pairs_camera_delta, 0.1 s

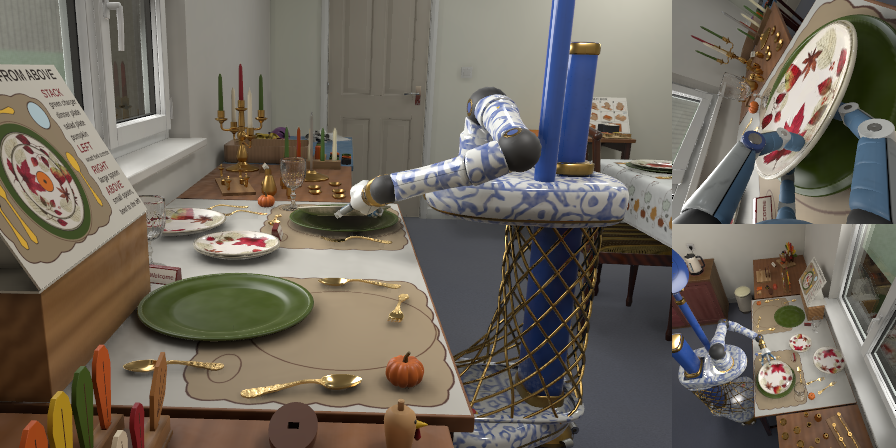R 53 -63 1711, -27 8 96, 5 100 -7, 71, tips 0 17 129, 46 35 147, -45 33 145. Base. Camera 457, 2 -97 -25

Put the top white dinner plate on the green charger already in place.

position x=+1 y=+15 z=+4 rotation rx=-3.4 ry=+0.2 rz=-1.2 grip=-15 thumb thumb_x=+0 thumb_y=+10 thumb_z=-12 index index_x=-7 index_y=-13 index_z=+0 middle middle_x=+8 middle_y=-13 middle_z=+0 | base forward=+0 left=+0 turn_left=+0.0
